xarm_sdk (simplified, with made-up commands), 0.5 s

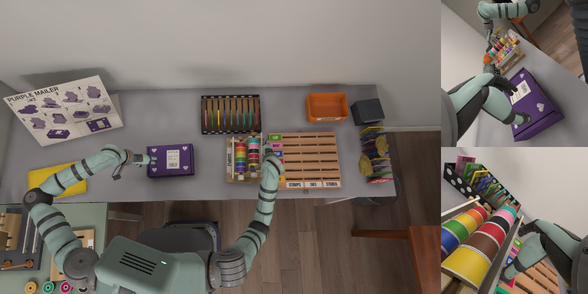R 486 -416 938, 0 1 -100, 99 -11 0, 81, tips 10 -12 102, 17 90 104, 3 92 104. L 448 103 969, 0 1 -100, -15 99 0, 51, tips 12 -7 105, 18 -71 106, 3 -71 105. Base. Camera 168 -221 2206, 27 0 -96, -3 -100 -1
right.set_servo_cartesian([485.9, -416.1, 938.3, -180.0, -0.4, 83.6])
right.set_gripper_position(850)
right.move_thumb(10.1, -12.3, 102.2)
right.move_index(17.1, 89.9, 103.8)
right.move_middle(3.3, 92.4, 104.1)
left.set_servo_cartesian([447.5, 102.7, 969.2, 179.7, 0.3, -171.4])
left.set_gripper_position(542)
left.move_thumb(12.4, -7.2, 104.7)
left.move_index(17.6, -71.1, 105.7)
left.move_middle(3.3, -71.3, 105.2)
base.move(0.0, 0.0, 0.0)

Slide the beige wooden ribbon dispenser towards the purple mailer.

right.set_servo_cartesian([485.6, -377.9, 939.0, -179.9, -0.3, 80.6])
right.move_thumb(13.0, -8.8, 102.5)
right.move_index(18.0, 88.8, 102.9)
right.move_middle(3.3, 89.4, 104.1)
left.set_servo_cartesian([447.7, 103.1, 969.1, 179.8, 0.3, -171.4])
left.set_gripper_position(547)
left.move_thumb(12.5, -6.8, 104.6)
left.move_index(17.6, -71.3, 105.7)
left.move_middle(3.4, -71.4, 105.2)
base.move(0.0, 0.2, 0.0)
